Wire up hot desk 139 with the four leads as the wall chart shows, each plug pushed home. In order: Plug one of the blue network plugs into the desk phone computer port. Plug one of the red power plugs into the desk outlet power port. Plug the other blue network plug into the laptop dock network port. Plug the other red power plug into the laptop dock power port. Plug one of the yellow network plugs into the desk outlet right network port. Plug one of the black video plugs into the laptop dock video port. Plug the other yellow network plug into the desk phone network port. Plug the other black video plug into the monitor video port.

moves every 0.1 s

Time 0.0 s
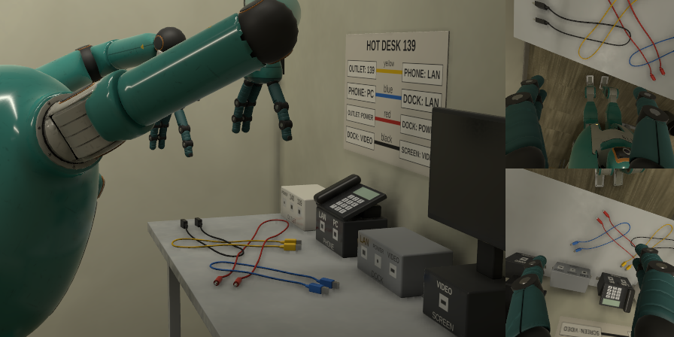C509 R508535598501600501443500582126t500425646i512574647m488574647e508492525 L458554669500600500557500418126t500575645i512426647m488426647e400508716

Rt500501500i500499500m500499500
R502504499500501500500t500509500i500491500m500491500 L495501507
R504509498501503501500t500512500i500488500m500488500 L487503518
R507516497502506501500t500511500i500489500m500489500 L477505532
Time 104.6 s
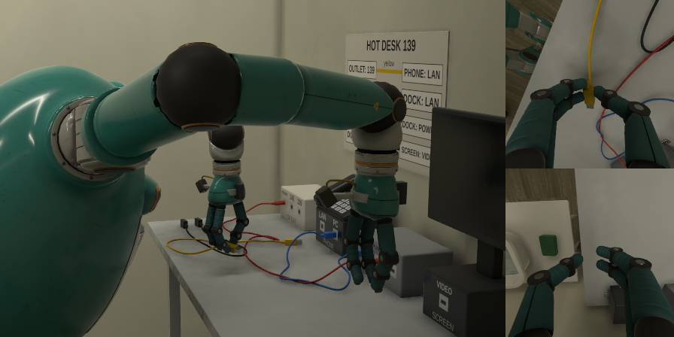C509 R545575498500600500470500595019t500482645i512517647m488517647e488508450 L491600625501600501568499573008t500513643i512489644m488486645e466527697

L538485544509481494500t500482492i500513496e489483506
L541490544511476493500e496490502
L541495544513473494500t500483492i500512495e506496495
L542498544514472495500t500484493i500512495m500515495e512500492
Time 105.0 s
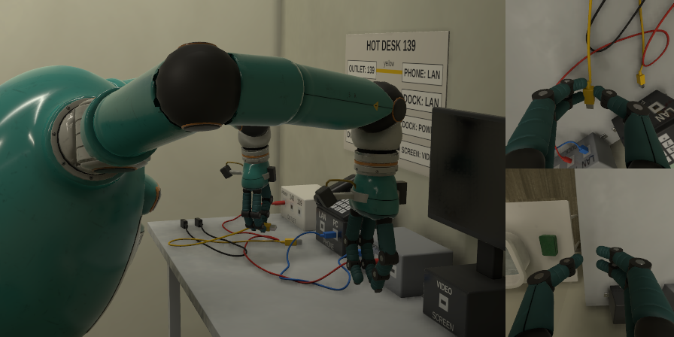C509 R545575498500600500470500595019t500482645i512517647m488517647e488508450 L510593647507598518537480591008t500513644i512489645m488486645e464522698

L542503544514474497500t500486494i500510496m500513496e516502489
L542508544513477498500t500488495i500509497m500512496
L537511538509484498500t500489495i500508497m500511496
L525515528505492499500t500491496i500506498m500509497
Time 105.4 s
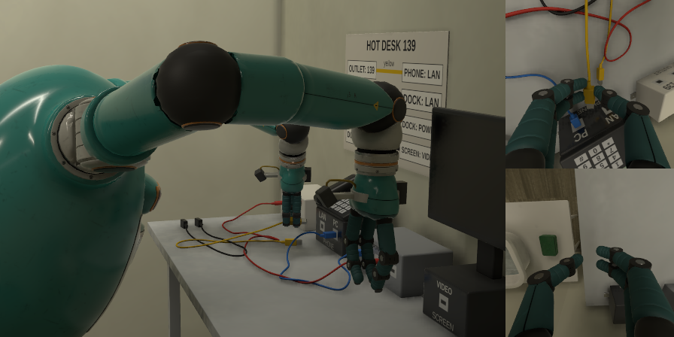C509 R545575498500600500470500595019t500482645i512517647m488517647e488508450 L528596666501593536505464593009t500513644i512489645m488486646e471524693

L514511516t500492497i500505498m500508497
L506505506t500493498i500504499m500507498
L502501500501500500500t500494498m500506498
L500500499t500494498i500503499
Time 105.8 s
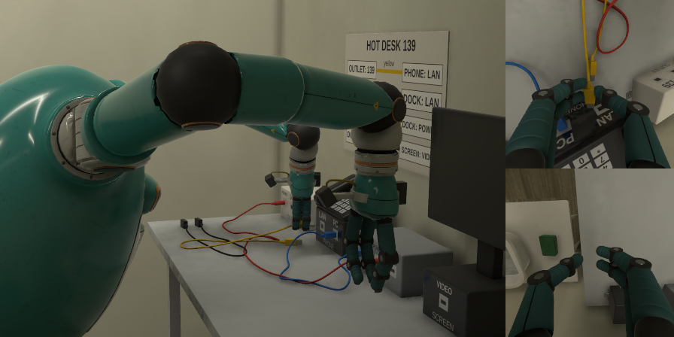C509 R545575498500600500470500595019t500482645i512517647m488517647e488508450 L531598670500592539502461592010t500514645i512488646m488486646e473526692

Lt500496498i500502499m500505498
Lt500497499i500501500m500504499
L496505501t500498499m500503499
L489512502499499499500t500498500i500501500
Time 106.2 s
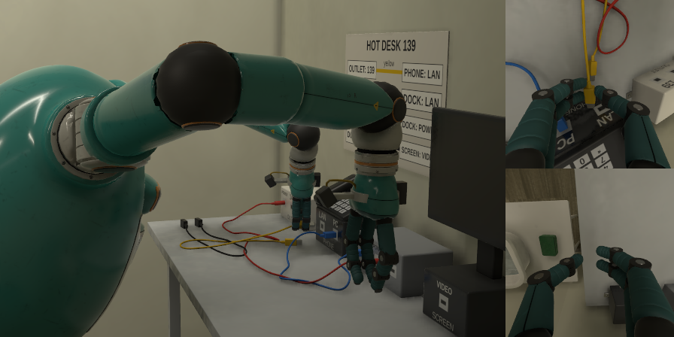C509 R545575498500600500470500595019t500482645i512517647m488517647e488508450 L531599670500592539502461592011t500515645i512488646m488486646e472526692

L484518502499498499500
L485521502t500498500i500501500m500502500
L489519503500499500500t500499499i500499500
L495512503
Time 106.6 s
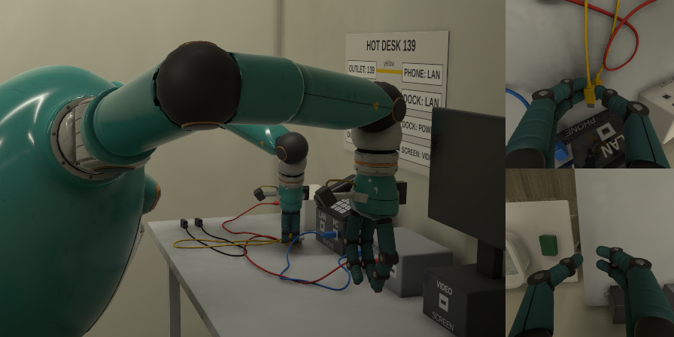C509 R545575498500600500470500595019t500482645i512517647m488517647e488508450 L525607671500592538500462592011t500515645i512488646m488486647e469530695

L499507503m500502499
L500504503499500500500t500499500
L500504504i500501500
L500505506t500496499i500503499m500505498
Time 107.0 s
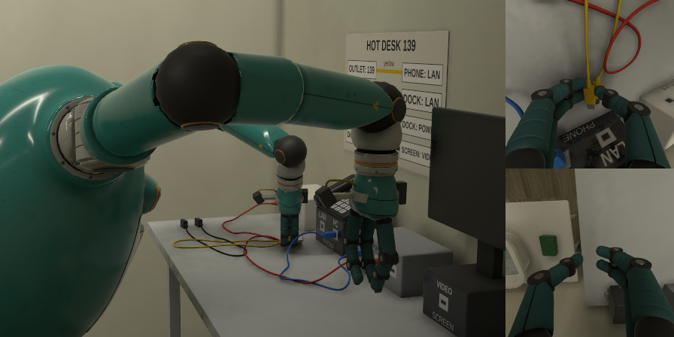C509 R545575498500600500470500595019t500482645i512517647m488517647e488507450 L525609672501593538500462593012t500515645i512487646m488486647e468530695

L500506507t500495499i500504499m500506498
L499507508497500500500t500496499
L499508508495500500500t500496499m500505498
L499509508493500501500i500502499
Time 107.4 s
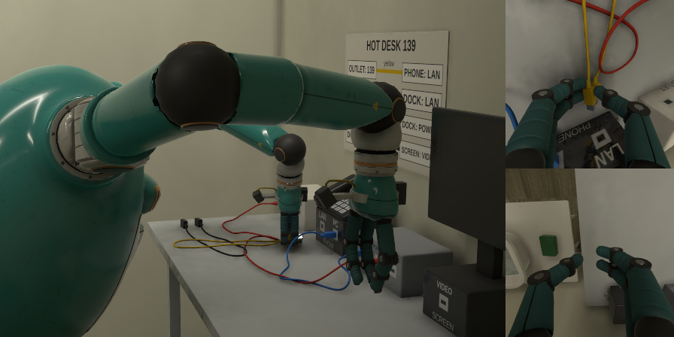C509 R545575498500600500470500595019t500482645i512517647m488517647e488508450 L525609675501594535500465594011t500514644i512488646m488486646e466530697

L499510508492500501500
L499510508491500501500m500505499
L499511507488500501500
L499511507485500501500i500504499m500506498
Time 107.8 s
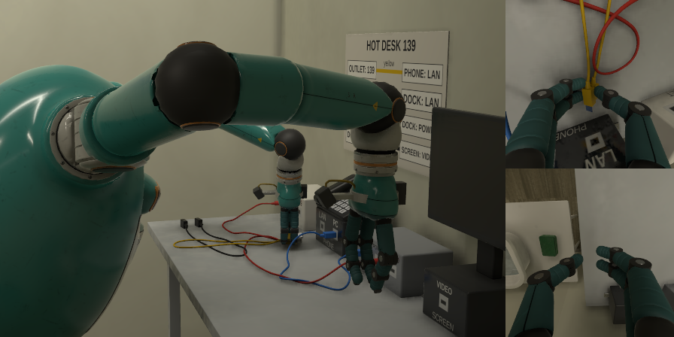C509 R544575498500600500470500595019t500482645i512517647m488517647e488508450 L525609677501597523499477597011t500514643i512487646m488486647e462530700

L499511506484501500500t500494500i500505499m500506498
L499509503484501500500t500493498i500504499m500505498
L500505503489500500500t500491498i500504499m500505499
L500504502495500500500t500491497m500506499
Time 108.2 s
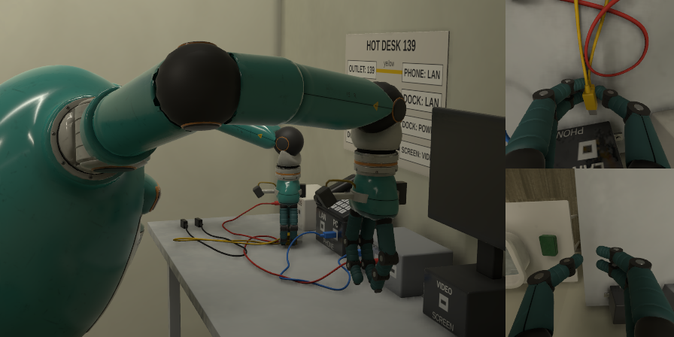C509 R545575498500600500470500595019t500482645i512517647m488517647e488508450 L525611679500600503500497600009t500515645i512489645m488488646e457531703

L500502501498500500500t500490496i500505498m500507498
L500497500t500490496i500506498m500508497e501495500
L500489500t500489496i500507498m500509497
L500479500t500488495i500507497
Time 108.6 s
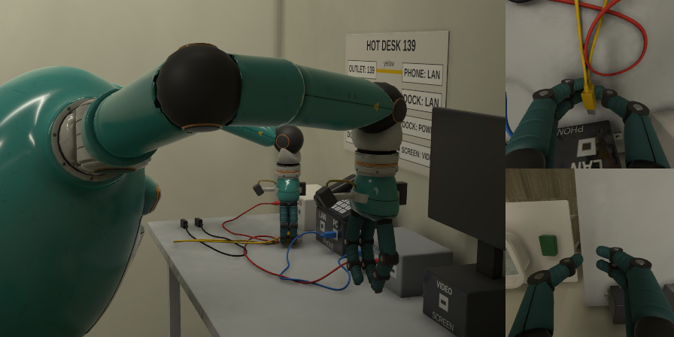C509 R545576498500600500470500595019t500482645i512517647m488517647e488508450 L525609679500600501500499600009t500514645i512489646m488487646e456529703

L500474500t500487495i500508497m500511496
L500477500t500487494i500509496
L500483500t500486494i500510496m500513495
hold
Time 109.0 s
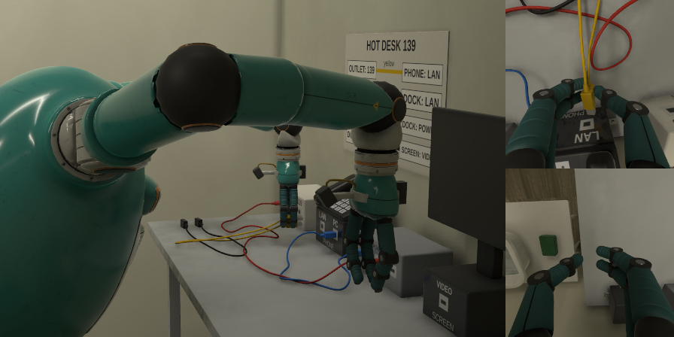C509 R545575498500600500470500595019t500482645i512517647m488517647e488508450 L525599679501600501500499600008t500513644i512489646m488487647e455525704

Lt500485493i500511495m500514494
hold
Lt500483492i500513495m500515494
L500503500
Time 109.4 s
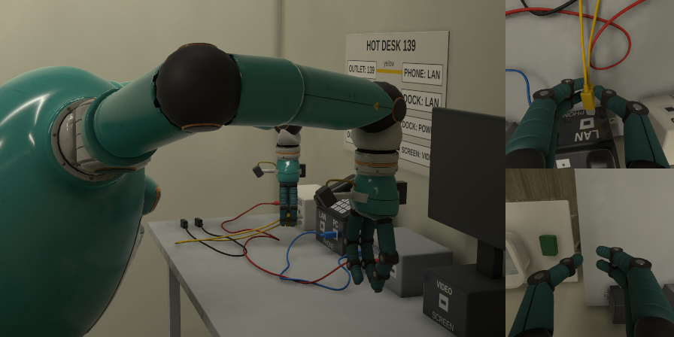C509 R545575498500600500470500595019t500482645i512517647m488517647e488508450 L525599679500600501500499600008t500513644i512489646m488487647e455525704

L500509500t500482491i500514494m500517493
L500517500
L500523500t500480490i500515493m500518492
L500523500500500501500
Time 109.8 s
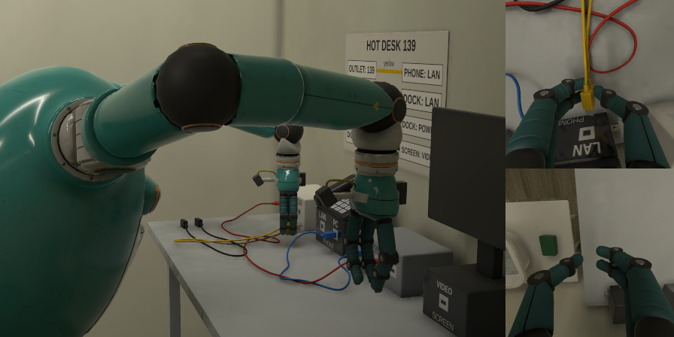C509 R545575498500600500470500595019t500482645i512517647m488517647e488508450 L525606679500600501500499600007t500513644i512489646m488487647e456528704

L500518500
L501510500t500482491i500513494m500517493
L500504501t500492496i500504497m500507496
Lt500504500i500494500m500497499
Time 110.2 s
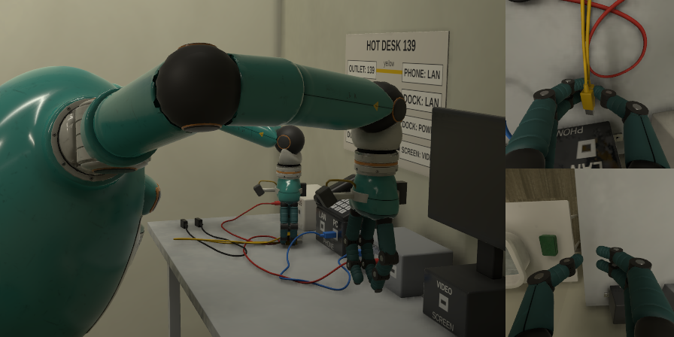C509 R545575498500600500470500595019t500482645i512517647m488517647e488508450 L525611679499600501500499600008t500513644i512489645m488486647e457531703

Lt500509501i500490501m500493500
L500501500t500510502i500490502m500493501
hold
Lt500502501i500497501
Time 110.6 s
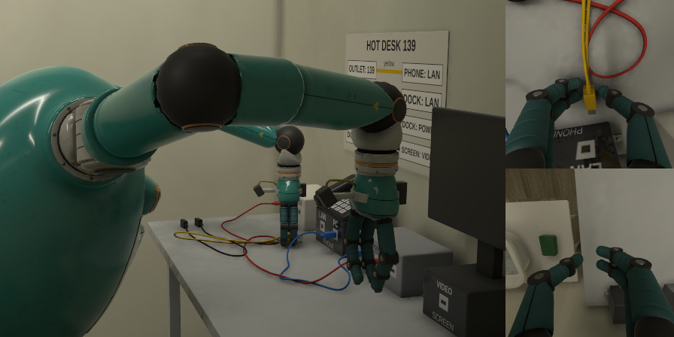C509 R545575498500600500470500595019t500482645i512517647m488517647e488508450 L525611679500600501500499600024t500522646i512480647m488481646e457531703

Lm500497500
L500497499502500500500i500499500
L501492498505500500500t500499499
L504486495509500500500m500501500
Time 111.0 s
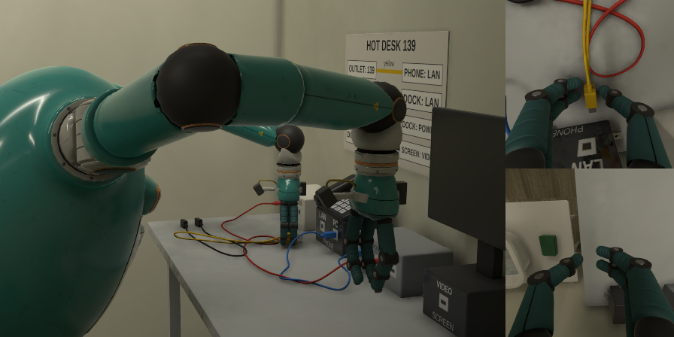C509 R545575498500600500470500595019t500482645i512517647m488517647e488508450 L525609679500600505500495600026t500522646i512479647m488478647e457530703

L507482491514500500500i500501500
L511483487518500500500
L514485484519500501500e532492478
L513487485516500501500
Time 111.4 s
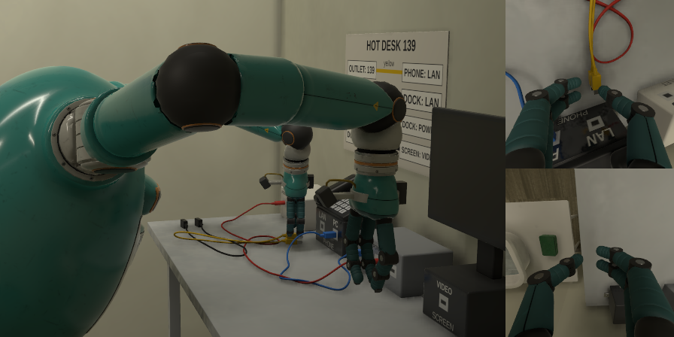C509 R545575498500600500470500595019t500482645i512517647m488517647e488508450 L528603675500597525500475597024t500521645i512480647m488480647e467527696

L509490489510500500500
L504494494505500500500
hold
hold
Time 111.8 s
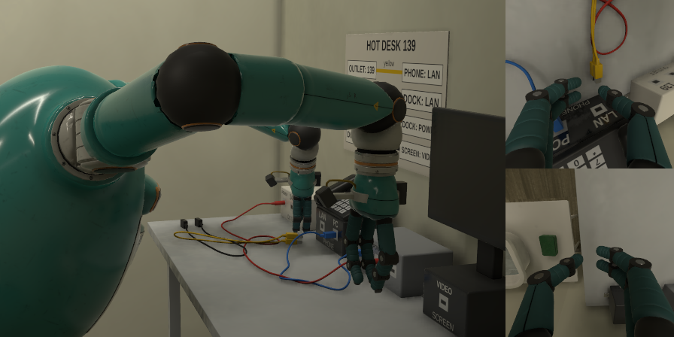C509 R545575498500600500470500595019t500482645i512517647m488517647e488508450 L532598671500592538500462592024t500521645i512480647m488480647e472526692

hold
L496503506493498500500t500501500i500499500m500499500
L491506513485496499500
L488507517480494499500
